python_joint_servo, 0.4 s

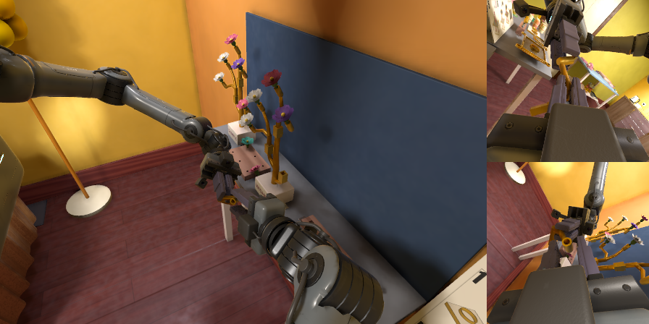R joints 35 39 -35 101 -66 24 -37, 446 -45 202, -11 95 -29, 27 31 91, 29. L joints 56 43 -86 90 -14 57 80, 435 8 179, -26 -96 7, -82 25 51, 10. Torso joints 416. Base. Camera 304 -388 616, 32 70 -64, 90 -43 -3
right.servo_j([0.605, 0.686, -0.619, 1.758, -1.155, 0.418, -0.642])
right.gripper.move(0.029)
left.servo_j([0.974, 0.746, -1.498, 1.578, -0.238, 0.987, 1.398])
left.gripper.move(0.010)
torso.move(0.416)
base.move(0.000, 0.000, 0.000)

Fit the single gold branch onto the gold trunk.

right.servo_j([0.604, 0.687, -0.618, 1.759, -1.155, 0.419, -0.641])
right.gripper.move(0.000)
left.servo_j([0.974, 0.745, -1.498, 1.577, -0.238, 0.987, 1.398])
left.gripper.move(0.029)
